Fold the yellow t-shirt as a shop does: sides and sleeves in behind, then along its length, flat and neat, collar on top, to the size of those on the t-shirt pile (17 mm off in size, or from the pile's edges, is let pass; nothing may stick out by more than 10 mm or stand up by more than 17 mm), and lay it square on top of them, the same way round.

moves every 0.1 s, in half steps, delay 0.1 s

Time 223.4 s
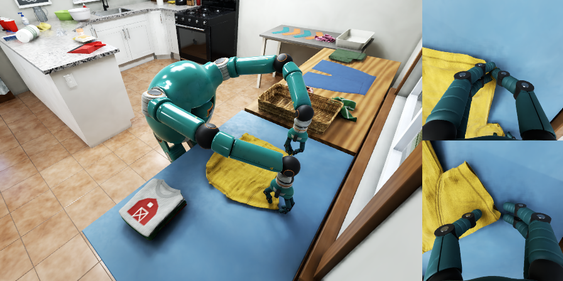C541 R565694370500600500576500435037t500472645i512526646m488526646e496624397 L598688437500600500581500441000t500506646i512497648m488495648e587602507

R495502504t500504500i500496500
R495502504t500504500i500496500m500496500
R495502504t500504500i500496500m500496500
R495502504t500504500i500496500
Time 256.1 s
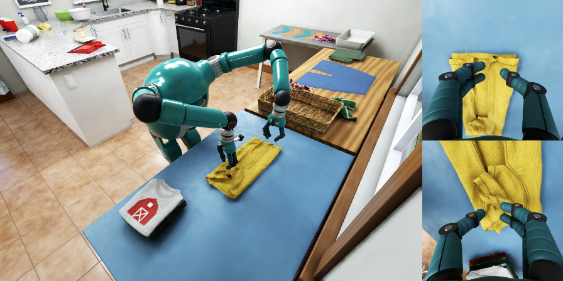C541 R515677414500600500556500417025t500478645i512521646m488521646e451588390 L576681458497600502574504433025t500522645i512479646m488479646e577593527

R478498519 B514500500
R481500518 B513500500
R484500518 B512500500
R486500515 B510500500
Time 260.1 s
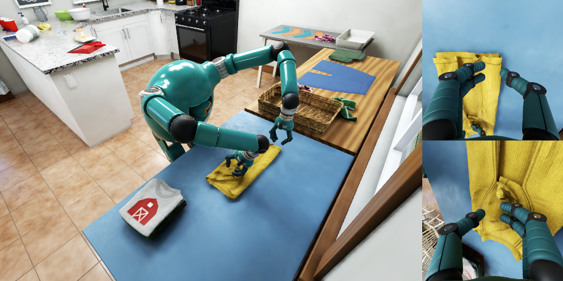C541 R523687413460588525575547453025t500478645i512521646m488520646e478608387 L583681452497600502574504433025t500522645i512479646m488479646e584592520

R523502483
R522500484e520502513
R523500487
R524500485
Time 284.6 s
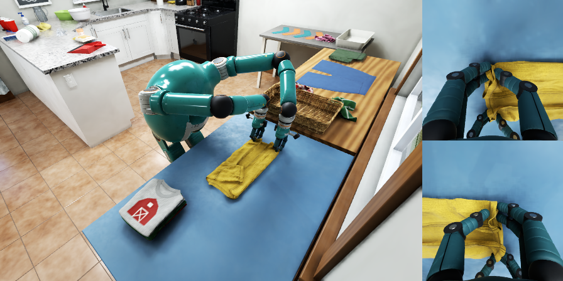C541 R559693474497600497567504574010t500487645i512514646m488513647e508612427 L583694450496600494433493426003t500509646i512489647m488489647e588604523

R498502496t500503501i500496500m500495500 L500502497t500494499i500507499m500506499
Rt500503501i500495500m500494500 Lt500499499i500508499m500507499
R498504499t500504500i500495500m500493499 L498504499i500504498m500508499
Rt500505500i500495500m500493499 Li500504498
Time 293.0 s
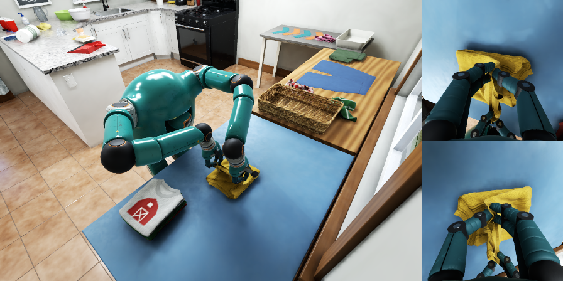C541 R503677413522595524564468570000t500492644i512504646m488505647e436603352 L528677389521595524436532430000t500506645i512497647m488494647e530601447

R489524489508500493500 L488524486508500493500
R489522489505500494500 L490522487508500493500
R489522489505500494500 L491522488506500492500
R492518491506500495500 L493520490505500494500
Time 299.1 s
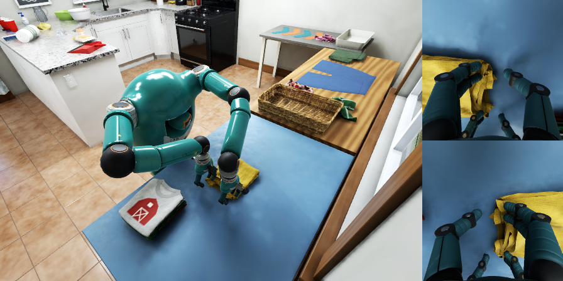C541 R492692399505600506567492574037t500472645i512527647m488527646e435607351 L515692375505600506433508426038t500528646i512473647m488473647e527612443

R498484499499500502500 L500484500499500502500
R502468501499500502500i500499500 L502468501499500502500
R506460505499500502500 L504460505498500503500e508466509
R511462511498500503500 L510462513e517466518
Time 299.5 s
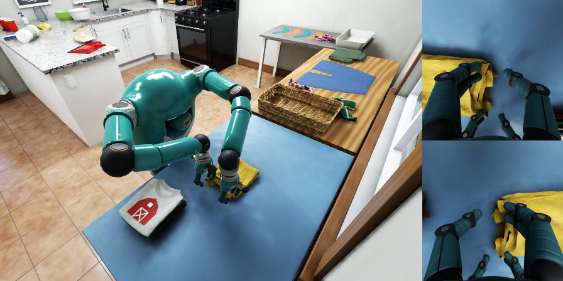C541 R492689399504600505567494574037t500472645i512527647m488527646e435605351 L515689375504600504433506426038t500528646i512473647m488473647e528610444

R523466525 L523464525497500500500
R533470536496500502500 L532472537499500502500
R538480542e555486530 L538480542498500503500
R540490543499500502500e557490531 L538490542
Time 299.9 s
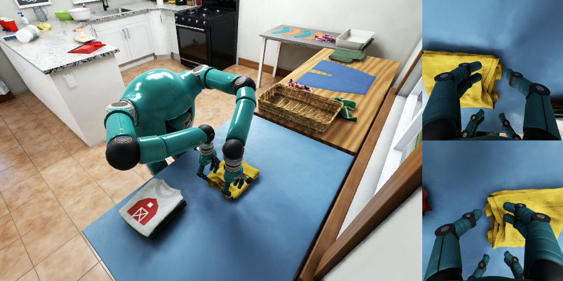C541 R496681403503600503567496574037t500472645i512526647m488527646e441601354 L519682380503600503433504426038t500528646i512473647m488473647e535603450

R542496544499500502500e558496532 L542494544499500502500
R540496546e558500537 L543498546499500502500
R541496549499500502500e555498540 L543496546498500503500
R541498549496500502500 L542498547
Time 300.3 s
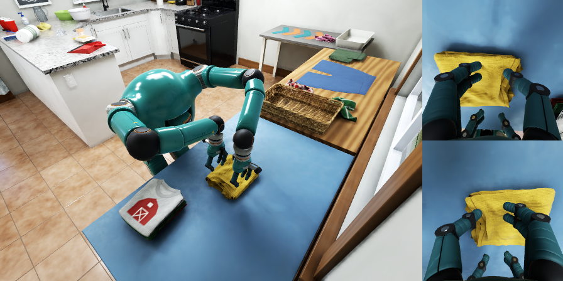C541 R504679413501600502567498574037t500472645i512526647m488527646e453600362 L528680390502600501433502426038t500528646i512473647m488473647e544600460

R539500545 L542500544499500502500
R536500542 L540502540
R534504541 L538504536
R532506537 L534508534
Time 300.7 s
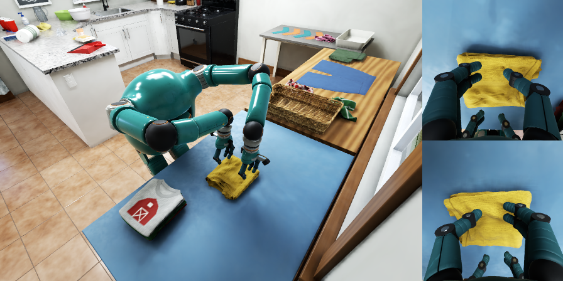C541 R513679423500600500567500574037t500472645i512526647m488527646e463600371 L537680399500600500433500426038t500528646i512473647m488473647e551598470

R528510532 L531510532
R524508528 L526508525
R513506515 L515504514
R505502504
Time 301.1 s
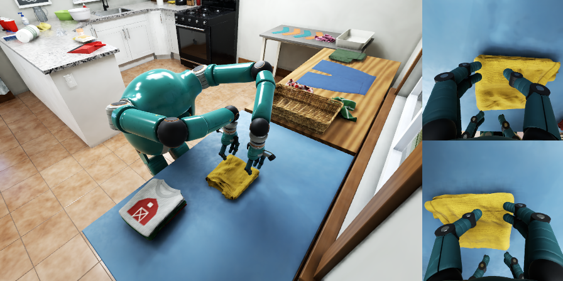C541 R519681431500600500567500574037t500472645i512526647m488527646e470603377 L544681406500600500433500426038t500528646i512473647m488473647e555599477

L500500500
hold
L500502500
R498508496 L495508496
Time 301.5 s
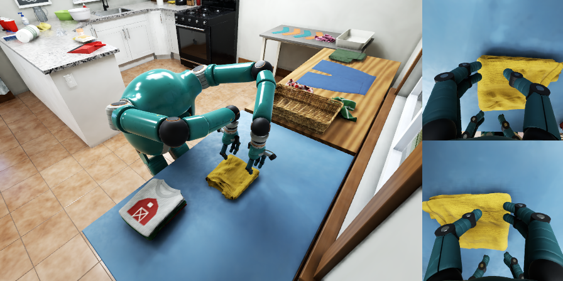C541 R519681431500600500567500574037t500472645i512526647m488527646e470603378 L545682406500600500433500426038t500528646i512473647m488473647e556599477

R496516492 L490514493
R494518491e498504496 L490518493
R496518495e500500500 L494518495
R498518499e503506502 L497520498
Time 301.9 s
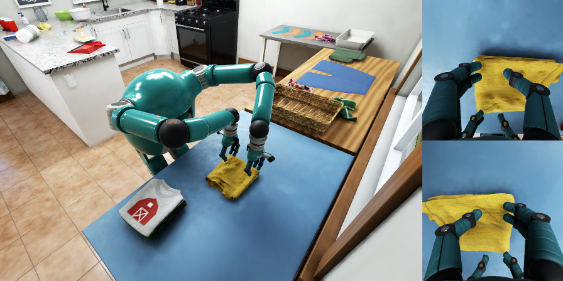C541 R519684430500600500567500574037t500472645i512526647m488527646e470604377 L543684405500600500433500426038t500528646i512473647m488473647e555600476

R500520500 L498518499
R501518498 L500518500
R500516500 L500516500
R500512503 L502512501
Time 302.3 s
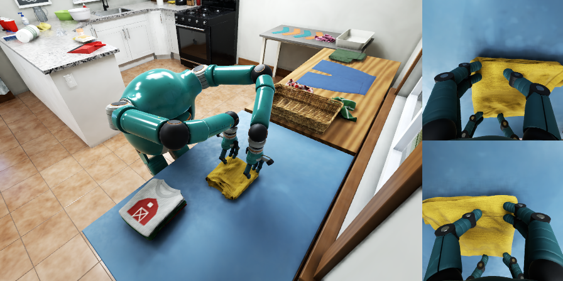C541 R519688430500600500567500574037t500472645i512526647m488527646e470606377 L543688405500600500433500426038t500528646i512473647m488473647e555602475

R502508504 L502508504
R505506504 L505506506
R506504505 L507506508
R507504508 L507506508
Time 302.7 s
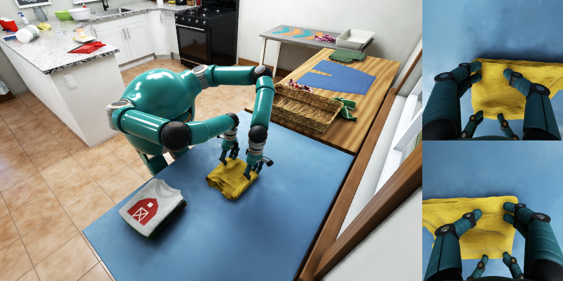C541 R519690430500600500567500574037t500472645i512526647m488527646e471607377 L543690405500600500433500426038t500528646i512473647m488473647e556603475

R507502508 L507504508
R507502508 L505502506
R505502506 L505502506
R504504505 L505504504
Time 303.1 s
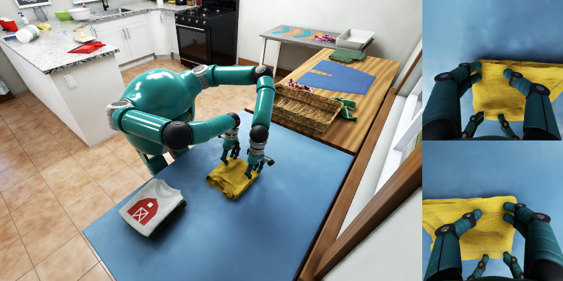C541 R520690432500600500567500574037t500472645i512526647m488526646e472608379 L544691407500600500433500426037t500528646i512473647m488473646e556604476

R505506504 L503504502
R503508502 L502506501
R502508501 L502508501
Ri500501500
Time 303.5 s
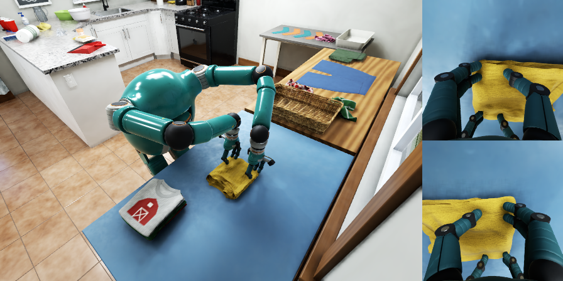C541 R521691433500600500567500574037t500472645i512526646m488526646e473609380 L545692408500600500433500426037t500528646i512473647m488473646e557604477

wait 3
Ri500502501m500501501
hold
R500494500 L500492500e497488500
R500482500 L502482501
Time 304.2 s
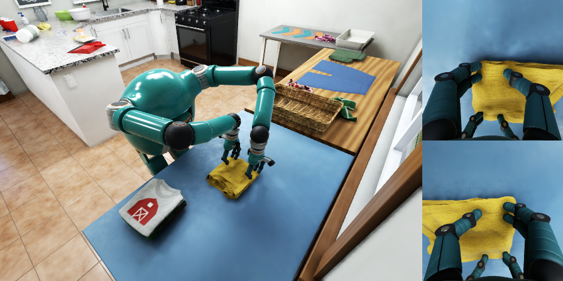C541 R521692433500600500567500574037t500472645i512526647m488526647e473609380 L545692408500600500433500426037t500528646i512473647m488473646e557604477

R506468495498500499500i500502500 L503468500502500501500
R518460486497500498500i500501500 L504460501505500504500
R527470481495500496500i500499500 L507468500505500506500
R530488480495500494500 L510488500505500506500
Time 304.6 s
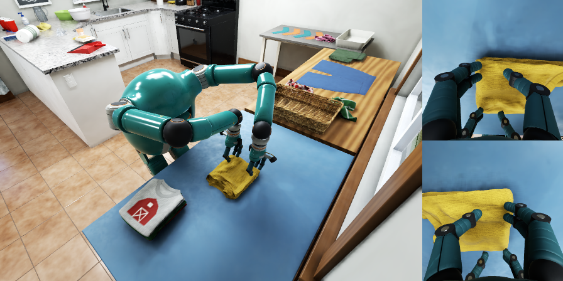C541 R524685431502600498567500574038t500472645i512528647m488527647e473606380 L546685408499600502433500426037t500528646i512473647m488473646e556601477

R528512483495500494500 L507514500504500505500
R520532487e510510510 L504534501503500502500
R510540493498500499500m500500499e508516506 L503540500503500502500
R502534497 L502534501
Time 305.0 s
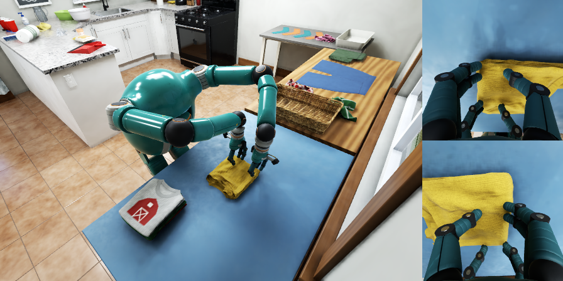C541 R529689428505600496567500574037t500472645i512526647m488527647e474607381 L547689408495600505433500426037t500528646i512473647m488473646e557603477

R501520498 L500518500
R500508500 L500508500
R500496500 L500494500
R500484500 L500482500
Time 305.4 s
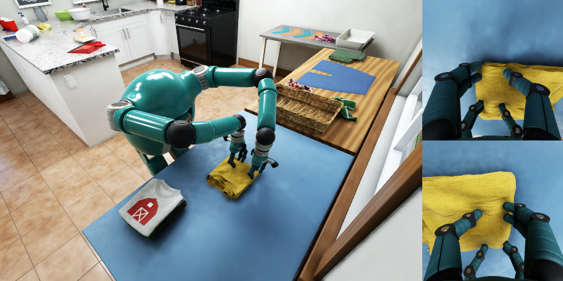C541 R529692428505600495567500574037t500473645i512526647m488527646e474609382 L547692408495600505433500426037t500528646i512473647m488473646e557607476

R492470507i500501499 L492468507
R482460517 L479460517e501466518
R473466525i500501500 L471468525e503466522
R468484528 L467486530e506478522
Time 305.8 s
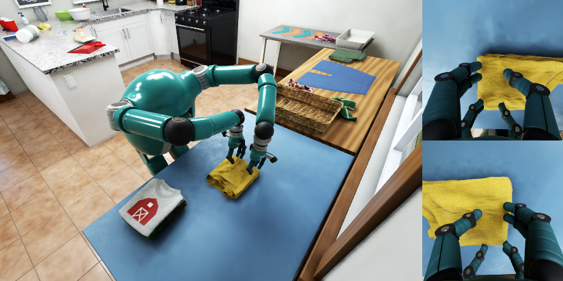C541 R527685430505600495567500574037t500472645i512526646m488527646e474606381 L545685410495600505433500426037t500528646i512473647m488473646e557602478

R472514527 L471512528500500500500e503496512
R481534518 L478534519e505508504
R487540510i500499500 L489540511e504514495
R498530503 L495532504
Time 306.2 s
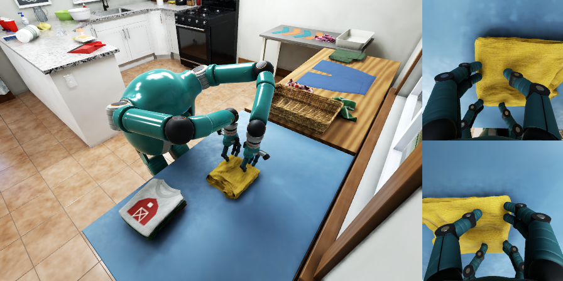C541 R521689435505600495567500574037t500472645i512527647m488527646e474605382 L539689416495600505433500426037t500528646i512473647m488473646e558600481

R499520502 L499520502
R500510500
L500502500
Rm500500501
hold
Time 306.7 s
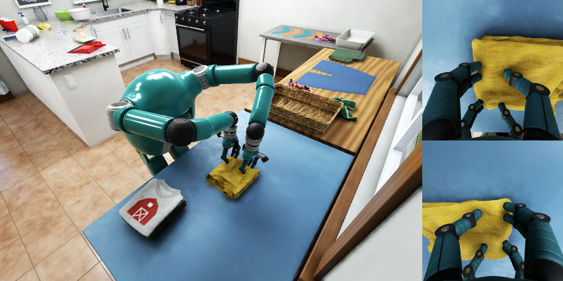C541 R521692435505600495567500574037t500473645i512526647m488527646e475608382 L539693416495600504433500426037t500527646i512473647m488473646e558602480

hold
Ri500501500
R500494500t500490500i500510500m500509500 L500494500t500509500i500491500m500492501
R500482500t500487500i500513500m500513500 L500480500t500513499i500488499m500491500
R498472496t500487500i500513500m500513500 L498470496t500513499
R495470494504500501500t500494500i500505500m500505500 L497470490501500496500i500495500
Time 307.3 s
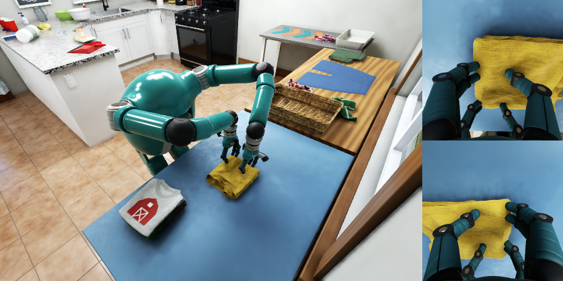C541 R521690435505600495567500574049t500466645i512532647m488532647e474607382 L539691416495600505433500426048t500533646i512468647m488469647e558601481

R487472485509500502500t500501500i500499500 L496474479499500492500t500501500i500500501m500498500
R476476472510500503500i500498500m500498500e466482462 L489476461499500489500t500497501i500501501
R471482462510500500500i500498500e458488453 L485482451500500490500
R469488461508500499500e455496450 L483488449502500491500i500501500
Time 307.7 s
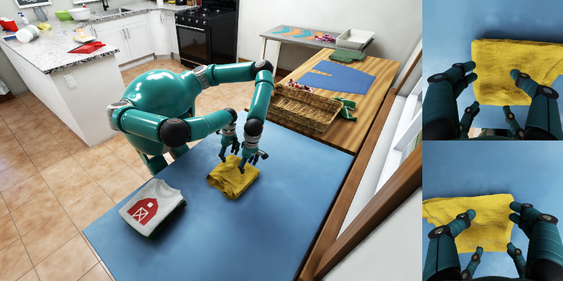C541 R518684432504600500567497574058t500462645i512537647m488537647e470604377 L538685411500600504433503426058t500539645i512463647m488465647e555598477

R466496462507500500500e455502453 L482496451502500494500t500499500
R466498462506500499500e454496458 L479498451502500494500
R466500462505500496500 L478500450504500495500
R465502460 L476500449
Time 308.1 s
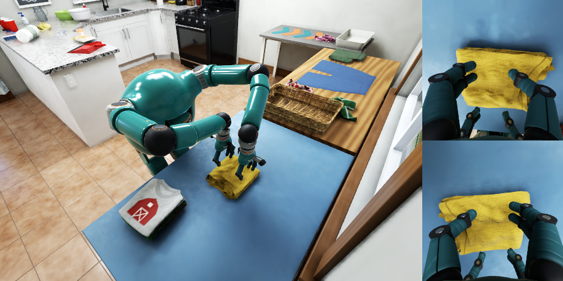C541 R512683423505600506567492574057t500463645i512536647m488537647e460603367 L534683401505600506433508426056t500537646i512464647m488464647e549598466

R465498460502500497500 L476498449502500497500
R464500462505500496500 L475502453504500495500
R465500463 L473500457504500495500
R467502464502500497500 L470500460504500495500
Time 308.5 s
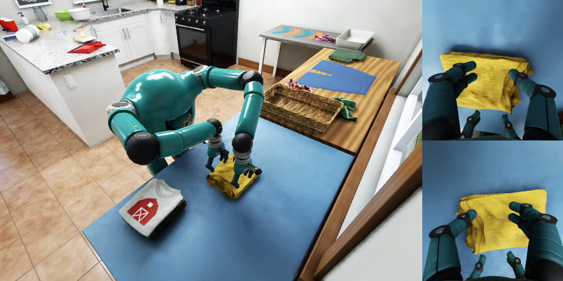C541 R504683415508599509567488574057t500463645i512536647m488537647e449603358 L529683390508599508433511426056t500537646i512464647m488464647e541602455

R470504467502500497500e451500475 L472502464502500497500
R472506471504500498500e453500479 L473506467502500497500
R475508473504500498500e461500482 L476510472504500498500
R478510476502500497500 L478512476502500497500
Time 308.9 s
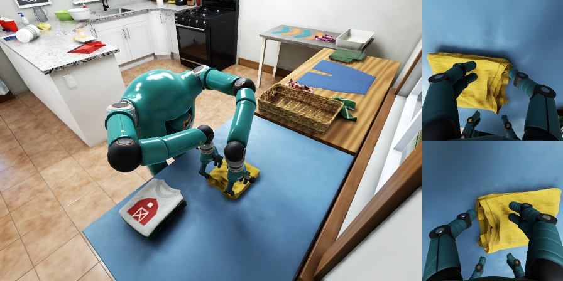C541 R498683408510599511566485573057t500463645i512536647m488537647e438604353 L522684382510599511434515427056t500537646i512464647m488464647e532605447

R483510482501500498500 L483512482502500497500
hold
hold
hold
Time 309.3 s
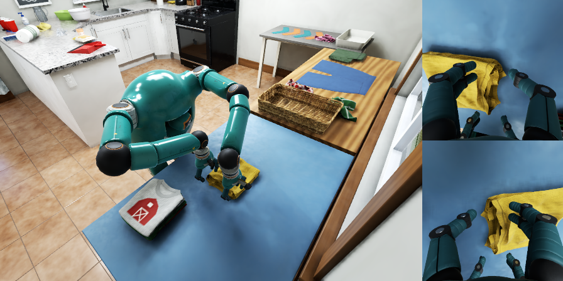C541 R494685404512599513566483573057t500463645i512536647m488537647e433604350 L519686378512598513434518427056t500537646i512464647m488464647e526609443

hold
hold
R498506499 L498504496
R497510498499500502500 L496510495499500502500
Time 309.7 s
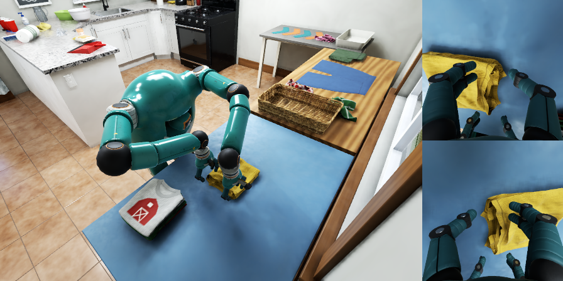C541 R494685404512599512566483573057t500463645i512536647m488537647e433604350 L519686378512598513434518427056t500537646i512464647m488464647e526609443

R495514496498500503500 L495514494
R495516496498500503500 L495516494498500503500
R495518496498500503500 L495518494
R497518498496500502500 L498518496
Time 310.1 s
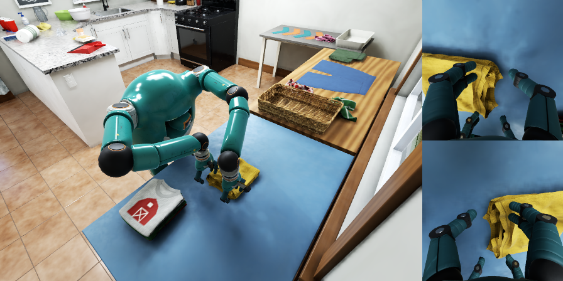C541 R493688403510599511566485573057t500463645i512536647m488537647e434605350 L518689377510599512434516427056t500537646i512464647m488464647e525611442

R498516499 L500518497
R499516502 L500518500497500500500
R500516500 L500516500
R500514500 L500514500500500500500
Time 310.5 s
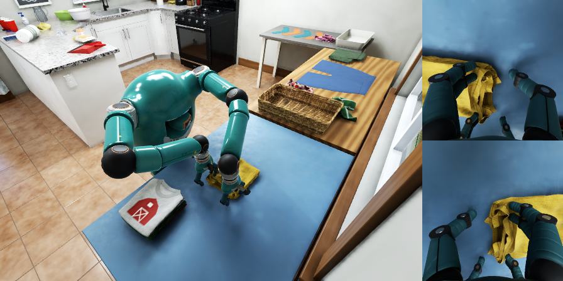C541 R493692403509599510566487574057t500463645i512536647m488537647e435607351 L518693377510599511434515426056t500537646i512464647m488464647e525613441

L500508500
hold
hold
R502504501503500500500t500505500i500495500m500495500 L500504503504500498500t500495500i500505500m500505500
R505504504504500498500 L504504505505500496500
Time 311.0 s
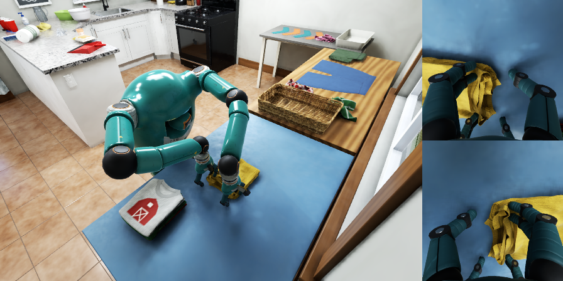C541 R493693403509599509566487574056t500463645i512536647m488536647e435608350 L518694376510599511434515426056t500537645i512464647m488464647e525614441

R506504505505500496500i500495500m500495500 L505504506505500496500i500505500m500505500
R505504506t500505500i500495500m500494500 L506504505505500496500t500495500i500506500m500505500
R504504505502500497500t500505500i500495500m500494500 L506504505505500496500t500495500i500506500m500505500
R504504505504500495500i500495500m500494500 L505504506505500494500i500506500m500505500
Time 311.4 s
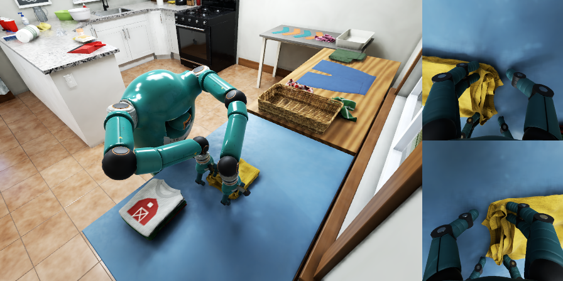C541 R494693404511599512566484573047t500467645i512531647m488531647e435609350 L518693377512598514434518427045t500532645i512470647m488470647e524615441

R505504504505500496500t500505500i500495500m500494500 L505504506505500494500t500495500i500506500m500505500
R506504505505500496500i500495500m500494500 L505506506506502495500t500495500i500506500m500505500
R506504505506500495500t500505501i500495500m500494500 L505506506506500495500i500506500m500505500
R504504505506500495500t500504501i500495500m500494500 L505504506508500493500t500496501i500506500m500505500
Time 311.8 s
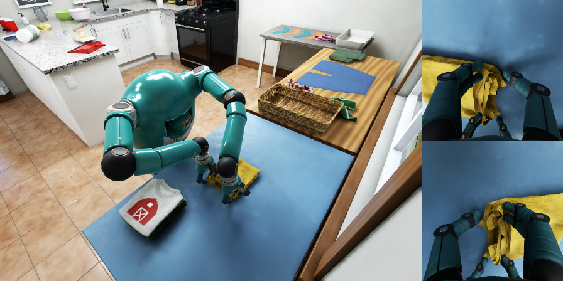C541 R495693405513598514566481573037t500471645i512525647m488525647e435609350 L519693378515597517435523428033t500527645i512477647m488475647e523615440

R504506505508500493500t500504500i500495500m500494500 L506504505509500492500t500496501i500506500m500505500
R504506505508500493500t500505500i500495500m500494500 L506506505509500492500t500496501i500506500m500505500
R504506505509500492500t500505500i500495500m500494500 L506506505512500491500t500495500i500506500m500505500
R506506505510500493500t500504500i500495500m500494499 L505506506512500491500t500495500i500506500m500505500
